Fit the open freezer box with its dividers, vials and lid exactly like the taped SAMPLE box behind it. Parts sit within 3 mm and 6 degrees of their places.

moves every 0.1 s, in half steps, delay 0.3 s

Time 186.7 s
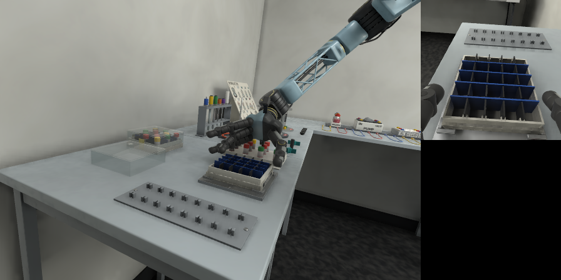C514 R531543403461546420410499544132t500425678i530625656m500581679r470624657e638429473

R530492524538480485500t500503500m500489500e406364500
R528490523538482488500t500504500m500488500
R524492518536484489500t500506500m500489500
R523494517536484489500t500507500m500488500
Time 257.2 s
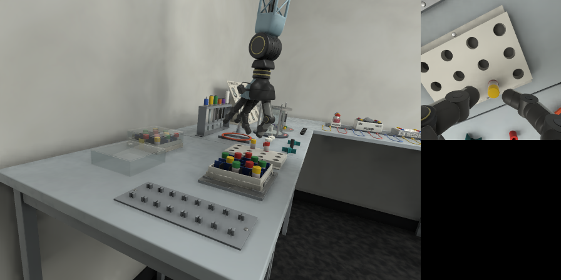C514 R542537453500600500444500583030t500473676i530625657m500525678r470625657e556354438

hold
hold
Rt500503501i500502498m500498501r500502498
Rt500506499m500495498
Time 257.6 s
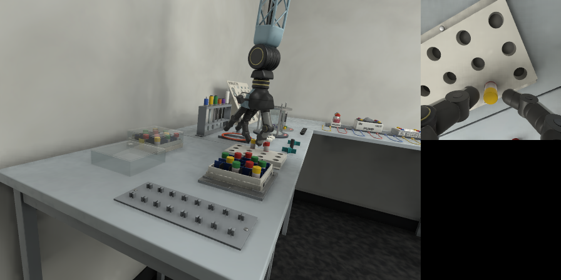C514 R543544455500600500445500584030t500473676i530625657m500525678r470625657e554361441

Rm500495498
Rt500506499m500495499
Rt500506499m500495498
Rt500505499m500495498
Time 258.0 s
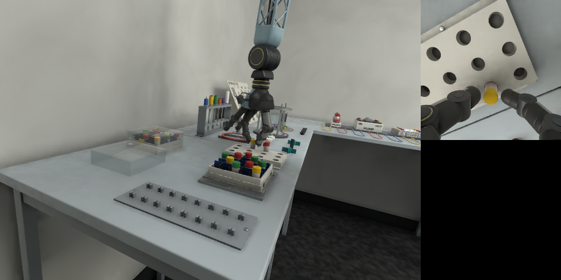C514 R543544454500600500445500583024t500476676i530626655m500523677r470626655e554361440

Rt500505499m500495498
Rt500505499
Rm500495498
hold
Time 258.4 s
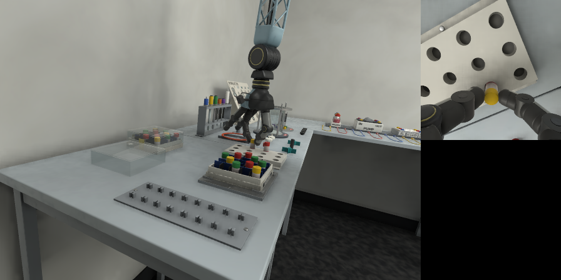C514 R543544454500600500445500583016t500480675i530627655m500519676r470627655e554361440

hold
R500476500
R499450496
R486432475500494500500
